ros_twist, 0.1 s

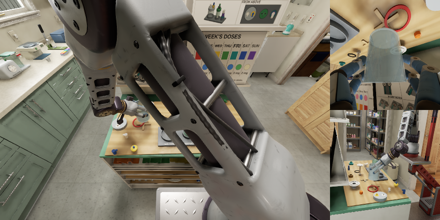R 676 327 163, 59 -38 -71, 54 84 0, 74, tips 18 -46 147, 18 44 147, -18 44 146, -18 -45 146. Base. Head 0 47. Camera 206 190 657, 68 0 -73, 0 -100 0

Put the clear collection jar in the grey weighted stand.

twist: {linear: {x: -0.128, y: -0.226, z: -0.005}, angular: {x: -0.02, y: 0.03, z: -0.34}}
gripper: {position: 0.059}
thumb: {thumb_x: 0.000, thumb_y: -0.011, thumb_z: 0.005}
index: {index_x: 0.000, index_y: 0.000, index_z: 0.000}
middle: {middle_x: 0.000, middle_y: 0.010, middle_z: 0.005}
ring: {ring_x: 0.000, ring_y: -0.011, ring_z: 0.005}
cmd_vel: {linear: {x: 0.000, y: 0.000}, angular: {z: 0.00}}
head: {pan: 0.00, tilt: 0.00}
